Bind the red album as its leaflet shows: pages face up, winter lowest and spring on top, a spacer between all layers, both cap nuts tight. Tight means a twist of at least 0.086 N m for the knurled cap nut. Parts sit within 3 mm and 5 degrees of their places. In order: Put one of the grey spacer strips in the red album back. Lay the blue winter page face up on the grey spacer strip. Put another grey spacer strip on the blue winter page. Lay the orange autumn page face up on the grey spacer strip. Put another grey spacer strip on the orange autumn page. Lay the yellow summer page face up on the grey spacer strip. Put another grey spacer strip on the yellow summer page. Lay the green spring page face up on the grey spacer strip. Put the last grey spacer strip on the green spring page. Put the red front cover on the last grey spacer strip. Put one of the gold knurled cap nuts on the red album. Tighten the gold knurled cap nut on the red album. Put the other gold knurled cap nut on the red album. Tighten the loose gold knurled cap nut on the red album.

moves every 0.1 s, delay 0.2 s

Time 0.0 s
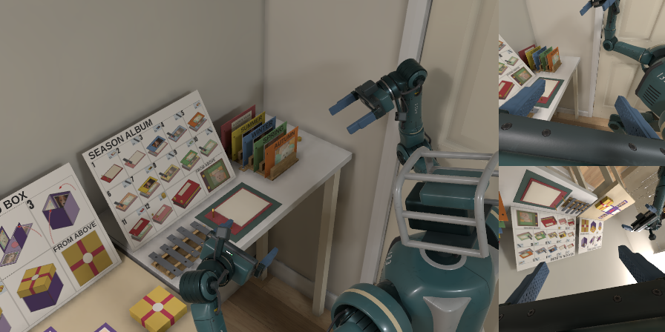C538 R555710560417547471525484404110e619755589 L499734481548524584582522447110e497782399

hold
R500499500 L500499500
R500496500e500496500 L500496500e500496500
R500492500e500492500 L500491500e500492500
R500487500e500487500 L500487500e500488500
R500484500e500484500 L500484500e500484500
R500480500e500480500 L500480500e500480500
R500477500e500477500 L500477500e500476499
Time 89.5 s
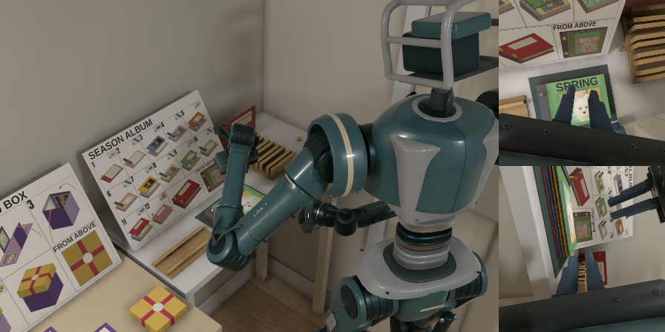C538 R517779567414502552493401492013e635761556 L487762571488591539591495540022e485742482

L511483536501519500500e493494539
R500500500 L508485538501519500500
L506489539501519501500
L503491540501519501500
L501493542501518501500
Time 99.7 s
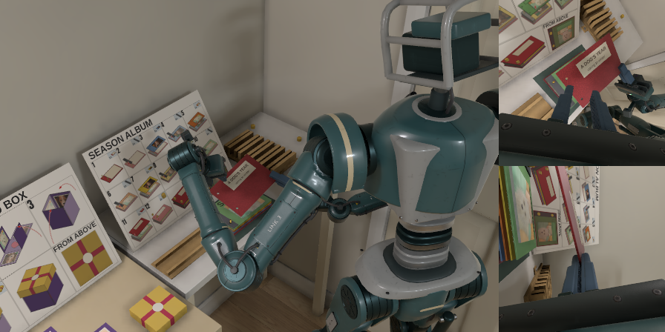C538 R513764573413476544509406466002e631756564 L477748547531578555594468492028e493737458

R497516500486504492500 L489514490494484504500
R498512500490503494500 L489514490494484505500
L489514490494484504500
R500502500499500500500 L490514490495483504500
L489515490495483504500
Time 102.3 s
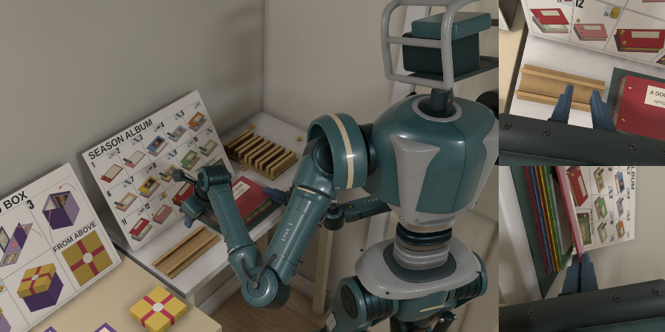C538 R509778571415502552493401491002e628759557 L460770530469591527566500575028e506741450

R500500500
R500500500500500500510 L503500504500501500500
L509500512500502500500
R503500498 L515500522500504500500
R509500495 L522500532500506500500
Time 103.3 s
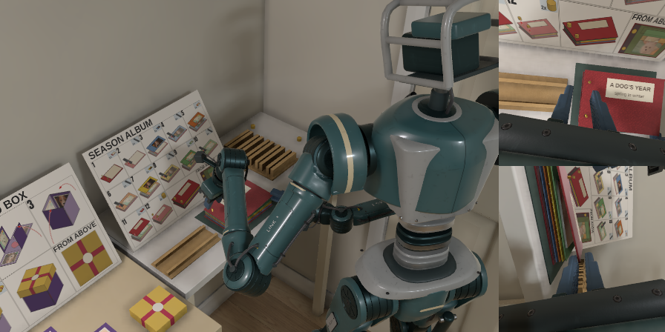C538 R515778567414503552492401492012e633761556 L474770551473591530575500566028e496743461

R502498497496500498500e499496508 L510500515
R500499500499500500500e495493514 L502500503500501499500
R498500499498501499488e493493512 L505500506500502499500
R494499497494501497500e491496505 L516500523500505500500
R489498498493501497500 L525500537500507500500
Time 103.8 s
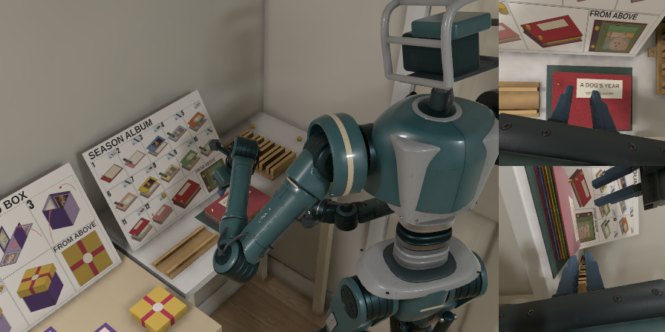C538 R517777565415511552488401502011e635760558 L481770561475591533580500561028e490744473

R483499502 L528499542500507500500e486500545
R480499503498500499500 L530498541501508500500e485494545
R481500503 L529498540501508500500e490494544
R485500503 L528498541501508499500e497497545
L529497542501508499500e503499546
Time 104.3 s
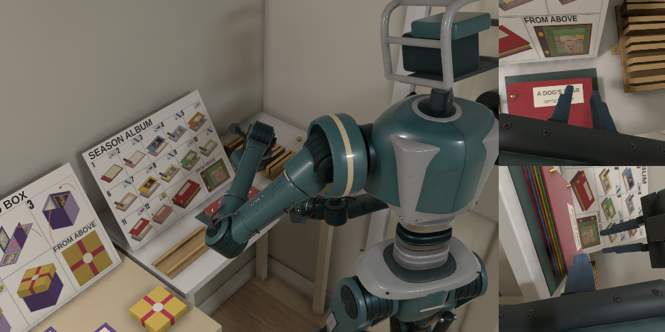C538 R509776565416518552485402509000e627758559 L495769581479591536587500550028e484744492

L529497541500508500500e505498545
R500500500 L528497539500508500500e506495542
L524497534501507499500e505493535
L519498526501505499500e506495526
L512499517501503500500
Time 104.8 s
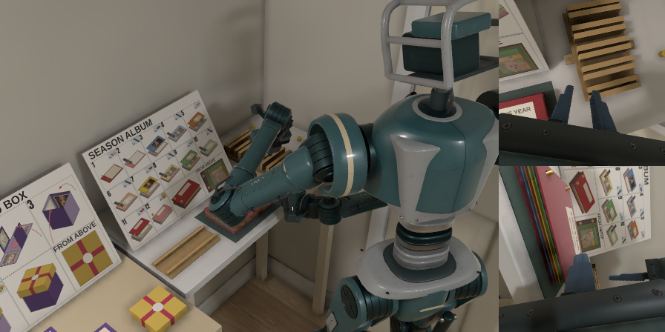C538 R506776566416518552485402509000e624757558 L511768603484591539593501536028e485742517

hold
L501500502
L500500500
hold
hold
Re497495509
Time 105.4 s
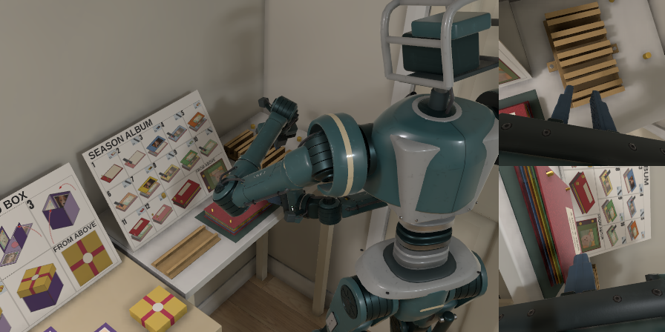C538 R506776566416518552485402509000e624757558 L515768609486590540594500533028e488741525

Re494490516
Re494490514
hold
hold
B500500498
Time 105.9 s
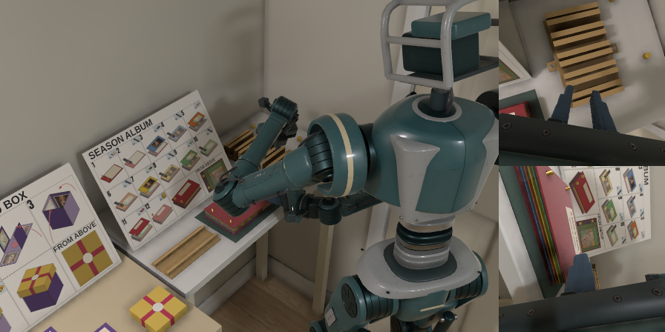C538 R506776566416518552485402509000e622754563 L515768609486590540594500533028e488741525

B503503488
B507507470
B511510454
B513512445
B513512446
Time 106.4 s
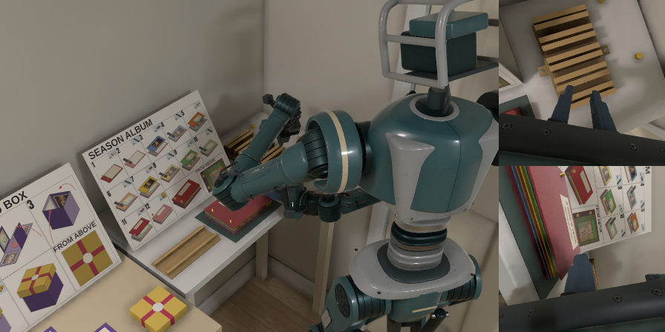C538 R508776572420518557485402510000e623754563 L519767616488590541596500527028e487741531

B511510456
B506506472
hold
hold
hold
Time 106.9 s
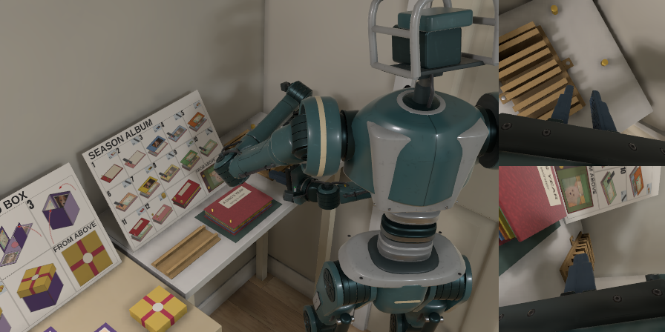C538 R514777590429518569487402513000e626754562 L532768631495591542599500512028e487741554

hold
hold
hold
L494502508501501500500
L488504518501502500500
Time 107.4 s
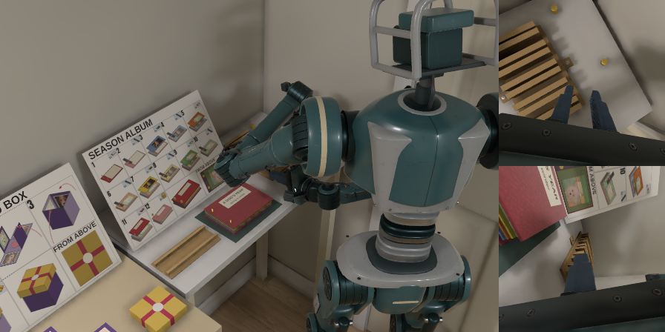C538 R514776590429518568487402512000e626754562 L532768630495590542599500512028e487741554

L481506528502503500500
L476507535503505500500
L472508540504505500500
L471508541504505500500
L471508542504505500500
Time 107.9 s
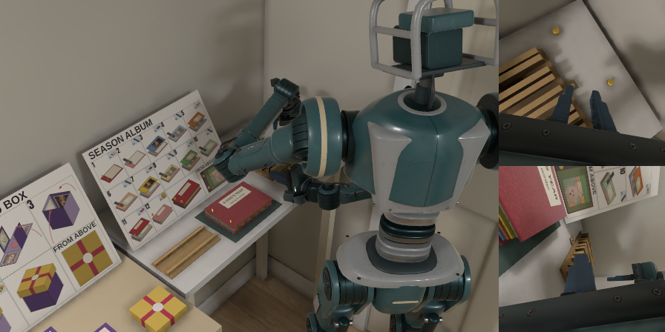C538 R514776590429518568487402512000e626754562 L524770642497589545600500507028e486739556

L472508541504505500500
L473508540504505500500
L475507538504505500500
L480506530503504500500
L486504520502503500500
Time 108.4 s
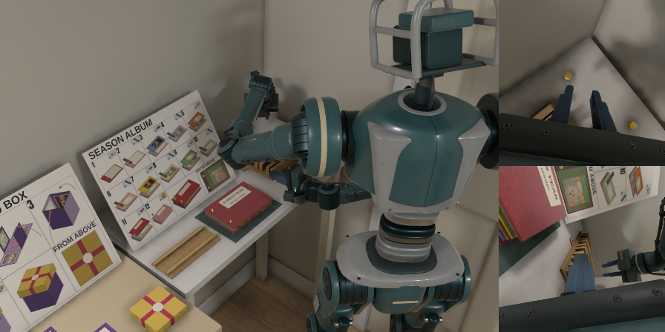C538 R514776590429518568487402512000e626754562 L507776666502586551600500497028e489734564

L494502510
L498500503
hold
hold
L499511500
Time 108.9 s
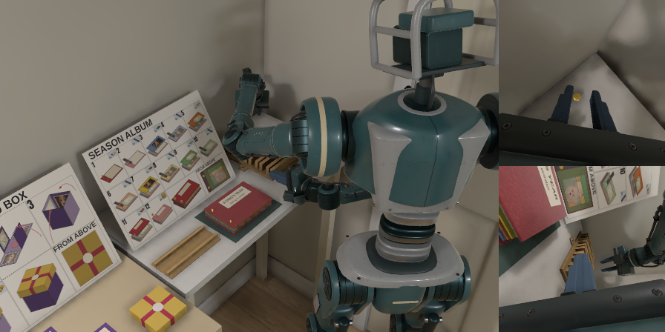C538 R514776590429518568487402512000e626754562 L502777673504585553600500493028e493731570

L498521500
L499524500
L499521500501499501500
L499519500
L500515500500500500500
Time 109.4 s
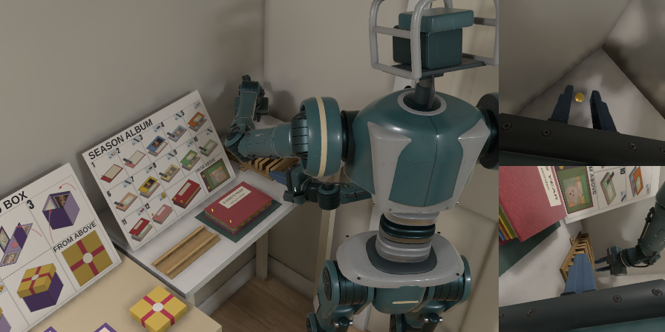C538 R514776590429518568487402512000e626754562 L502785673504585553600500493028e494732570

L500508500
hold
hold
L500500500500500500472
hold
hold
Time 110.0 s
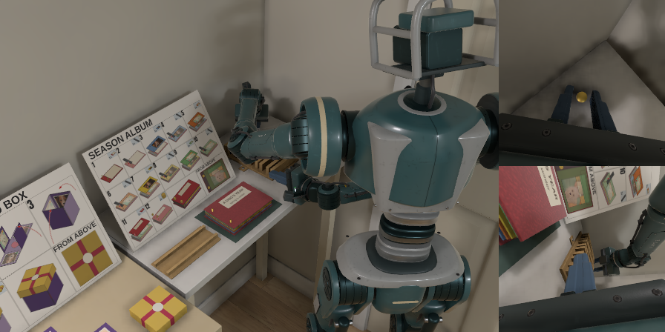C538 R514776590429518568487402512000e626754562 L502790673503585553600500493028e496734570

hold
hold
hold
L500498500
L500492500
L499483500
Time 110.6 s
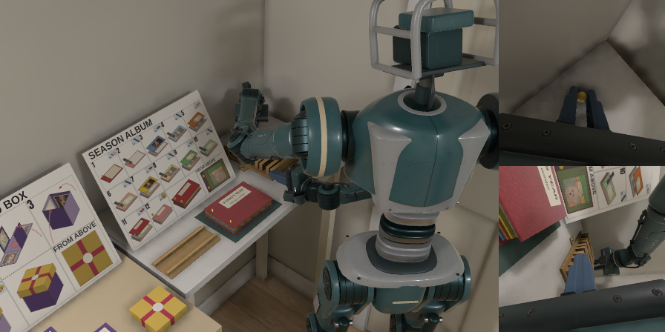C538 R514776590429518568487402512000e626754562 L502790673503585553600500493015e496734570

L500472500
L502465498
L509466487e488499491
L517472476
L523483467
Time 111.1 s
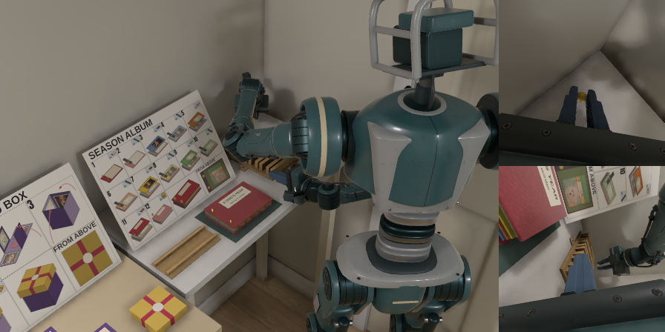C538 R514776590429518568487402512000e626754562 L502779673503585553600500493015e492731569

L526493463
L528497461
L528497461
L529497460
L528498461
